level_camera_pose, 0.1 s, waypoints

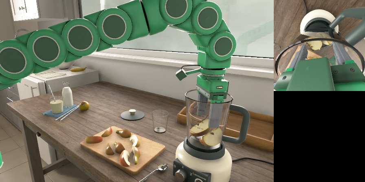R 209 255 553, -1 100 0, 11 1 -99, 71. Camera 460, -1 29 96, 100 2 0
R552564388499600500511501401071

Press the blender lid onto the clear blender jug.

R552561388
